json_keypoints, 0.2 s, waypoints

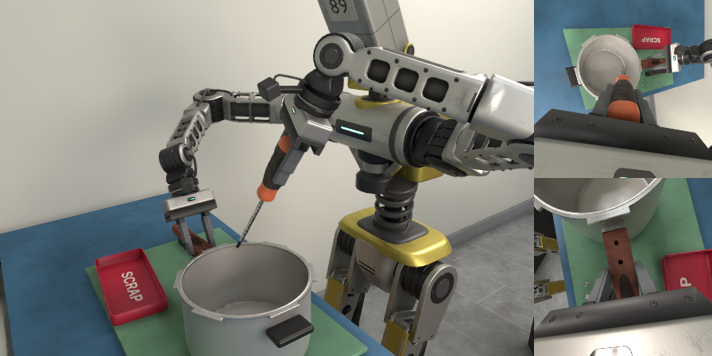R 457 -103 127, -1 50 -87, 100 2 0, 41. L 402 146 369, 28 -38 -88, -37 -89 27, 35. Base. Camera 766 728 611, -47 -81 -35, -86 52 -3
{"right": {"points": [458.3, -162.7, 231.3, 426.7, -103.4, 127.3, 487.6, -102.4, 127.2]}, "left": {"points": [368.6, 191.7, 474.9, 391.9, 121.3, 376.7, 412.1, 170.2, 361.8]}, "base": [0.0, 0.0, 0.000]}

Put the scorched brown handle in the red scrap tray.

{"right": {"points": [458.3, -164.9, 231.2, 431.8, -105.5, 127.3, 482.4, -104.5, 127.2]}, "left": {"points": [368.3, 192.1, 475.2, 393.6, 125.9, 375.8, 410.1, 166.0, 363.5]}}
